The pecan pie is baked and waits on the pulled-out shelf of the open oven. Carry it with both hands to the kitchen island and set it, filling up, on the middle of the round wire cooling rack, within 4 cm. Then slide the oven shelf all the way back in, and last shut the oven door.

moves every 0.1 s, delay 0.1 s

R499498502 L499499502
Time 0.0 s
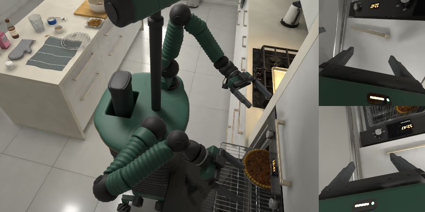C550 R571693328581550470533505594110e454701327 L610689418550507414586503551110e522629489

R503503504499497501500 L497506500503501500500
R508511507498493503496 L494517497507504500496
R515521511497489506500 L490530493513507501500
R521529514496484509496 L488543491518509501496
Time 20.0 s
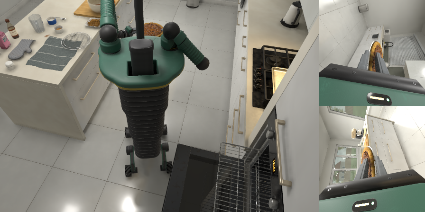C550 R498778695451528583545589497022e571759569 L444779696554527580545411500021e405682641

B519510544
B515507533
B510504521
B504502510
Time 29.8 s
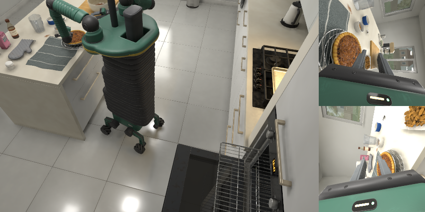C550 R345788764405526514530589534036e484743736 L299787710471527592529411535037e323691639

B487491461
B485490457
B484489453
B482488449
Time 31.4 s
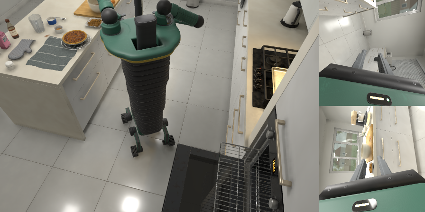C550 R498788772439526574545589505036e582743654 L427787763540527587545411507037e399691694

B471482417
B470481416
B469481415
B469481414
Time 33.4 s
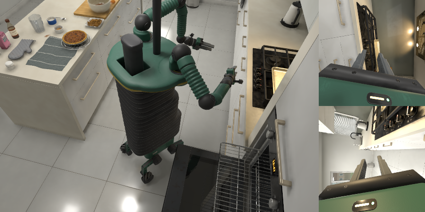C550 R641788570552526581519589459036e557743454 L611787635596527489520411459037e537691641

B478486438
B480487442
B481488445
B482488448
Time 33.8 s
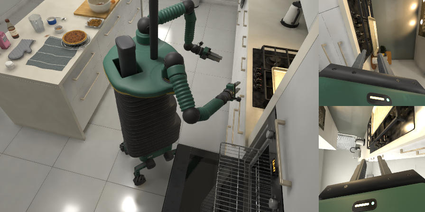C550 R637788531566526570511589456036e533743433 L619787600592527471512411456037e548691621

B483489452
B485490456
B486491460
B487491464
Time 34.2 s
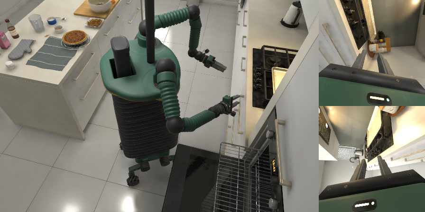C550 R629788502575526560505589455036e513743421 L622787573587527458506411455037e553691604

B489492468
B490494472
B492495477
B494495481
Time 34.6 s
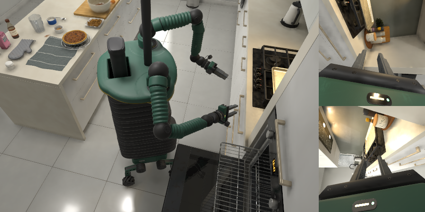C550 R622788483581526553500589455036e500743414 L621787555583527450501411454037e556691593

B495496485
B496498490
B498499494
hold
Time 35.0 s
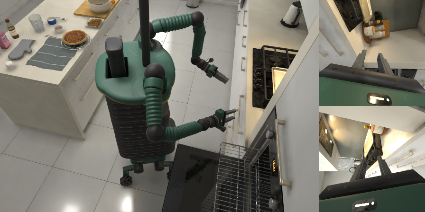C550 R618788476583526550499589455036e494743412 L620787547580527447500411454037e556691589

hold
R491499493503501505497
R482498482507503511500
R472497472510506516494
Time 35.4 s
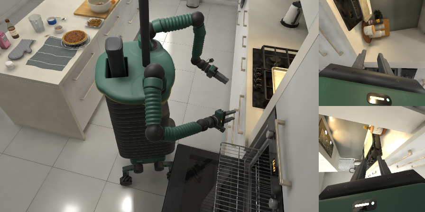C550 R616788473582529549493590458033e492737409 L620787547580527447500411454037e556691589

R465498465513508520487
R463497460515512522500
R464496457515515523494
R466496458514518522500
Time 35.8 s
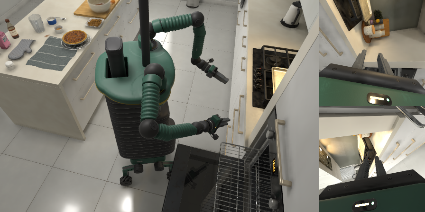C550 R602787458579543544462590479014e485713403 L620787547580527447499411454037e557691589

R469495459514521520494
R472495460514523517500
R474494459513525514494
R478494459512527511500e456513512
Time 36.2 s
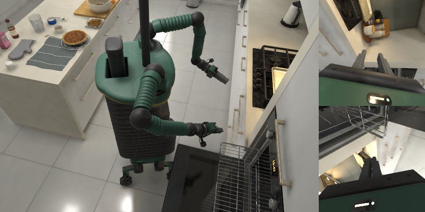C550 R590786439576557530437577513000e474700405 L620787547580527447499411454037e557691589

R482496460512528509500e450535516
R486498460511528505500e461536516
R489501460509529503500e478516510
R491509462508529501500e492505504
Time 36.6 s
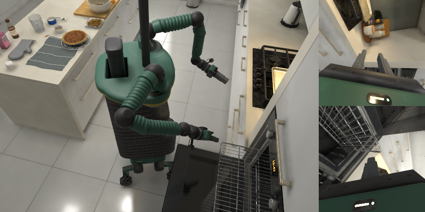C550 R583785422578563509443564551000e458710411 L620787547580527447499411454037e557691589

R493515465507528499500e499507501
R492524468504527498500e499521502
R488534471501526498500e501533504
R486536478499522499500e502535505
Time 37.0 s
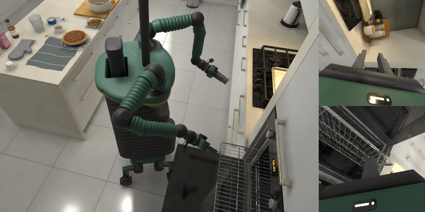C550 R579794407576562483469558575000e457718412 L620787547580527447500411454037e557691589

R486531487498515500500e504529505
R490520494497509501500e502518503
R495507499e503508501
Re502501499
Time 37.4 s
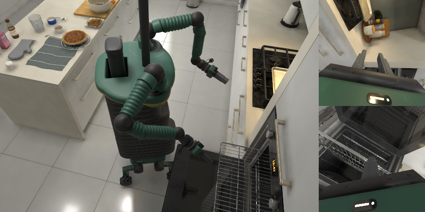C550 R575805401571562466485560578000e458726414 L620787547580527447500411454037e556691589

hold
hold
R504499500e509499496
R513499499e521494489
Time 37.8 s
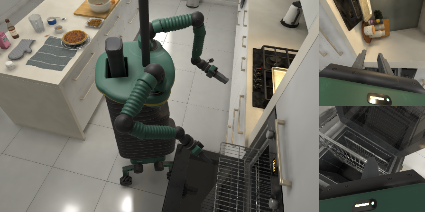C550 R575805401571562466485561578000e459726413 L620787547580527447500411454037e556691589

R520498498e528492486
R522498497e529490486
R521498497500501500500e529494489
R519498497e524497492
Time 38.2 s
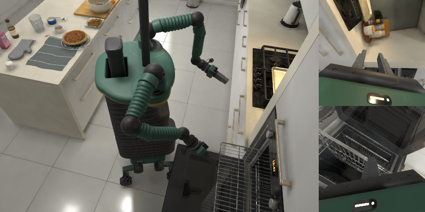C550 R582806400571562466484561578000e468723409 L620787547580527447500411454037e557691589

R522498496e524501494
R529498494e529501494
R537498492e536500494
R543498490
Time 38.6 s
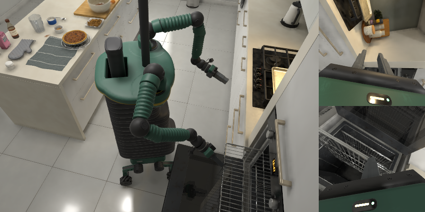C550 R594805397571562466485560578000e484722405 L620787547580527447499411454037e556691589

R546498490
R546499490
R545499490
R545499490
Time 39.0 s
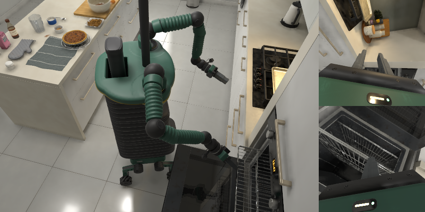C550 R614805392571562466485560578000e503722405 L620787547580527447500411454037e556691589

R545499490
R544499490
R540499491
R533499493
